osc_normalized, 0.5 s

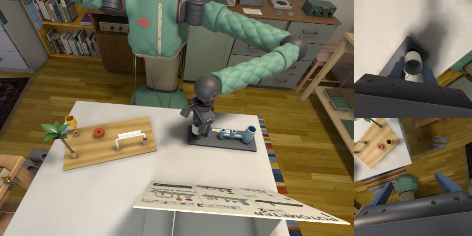R 655 -312 402, 0 0 -100, 0 -100 0, 110. L 716 314 77, 0 0 -100, -87 -49 0, 43. Camera 1210 258 713, -63 -4 -77, -14 99 6

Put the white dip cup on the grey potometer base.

[0.000, 0.001, 0.000, 0.000, 0.000, 0.000, -1.00, -0.007, 0.013, -0.020, 0.000, 0.000, 0.000, 0.26]
